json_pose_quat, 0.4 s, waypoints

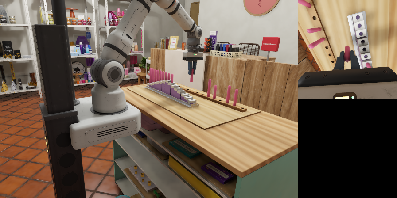R 608 77 181, 1 0 -100, -99 16 -1, 15. Base. Camera -245 -820 409, 50 81 -31, 85 -52 1
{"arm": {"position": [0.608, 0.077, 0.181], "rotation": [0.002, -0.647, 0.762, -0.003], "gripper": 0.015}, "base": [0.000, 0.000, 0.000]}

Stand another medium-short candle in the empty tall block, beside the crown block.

{"arm": {"position": [0.549, 0.142, 0.182], "rotation": [0.004, -0.619, 0.785, 0.000], "gripper": 0.009}}
